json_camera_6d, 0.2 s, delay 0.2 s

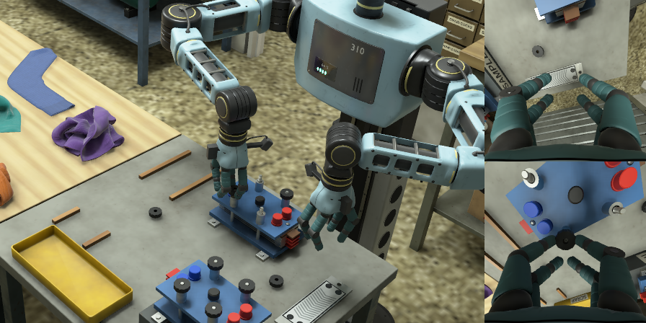R -33 61 1649, -9 81 58, 31 58 -75, 24, tips 18 -19 131, 19 20 131, -19 11 128, -19 -11 128. L 168 149 1508, -9 81 58, 86 -23 45, 39, tips 18 28 131, 19 -28 131, -19 -27 131, -19 27 131. Base. Camera 1125, 9 -81 -58
{"right": {"position": [-0.033, 0.061, 1.649], "rotation": [0.947, -0.110, 0.302, 0.308, 0.580, -0.754], "gripper": 0.024, "thumb": [0.018, -0.019, 0.131], "index": [0.019, 0.020, 0.131], "middle": [-0.019, 0.011, 0.128], "ring": [-0.019, -0.011, 0.128]}, "left": {"position": [0.168, 0.149, 1.508], "rotation": [-0.497, -0.541, 0.678, 0.863, -0.230, 0.450], "gripper": 0.039, "thumb": [0.018, 0.028, 0.131], "index": [0.019, -0.028, 0.131], "middle": [-0.019, -0.027, 0.131], "ring": [-0.019, 0.027, 0.131]}, "base": [0.000, 0.000, 0.000]}

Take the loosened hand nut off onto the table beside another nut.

{"right": {"position": [-0.033, 0.059, 1.647], "rotation": [0.942, -0.118, 0.315, 0.323, 0.579, -0.749], "gripper": 0.009, "thumb": [0.018, -0.015, 0.130], "index": [0.020, 0.012, 0.129], "middle": [-0.019, 0.013, 0.129], "ring": [-0.019, -0.013, 0.129]}, "left": {"position": [0.168, 0.149, 1.508], "rotation": [-0.497, -0.542, 0.678, 0.863, -0.230, 0.450], "gripper": 0.039, "thumb": [0.018, 0.028, 0.131], "index": [0.019, -0.027, 0.131], "middle": [-0.019, -0.026, 0.131], "ring": [-0.019, 0.027, 0.131]}, "base": [0.000, 0.000, 0.000]}
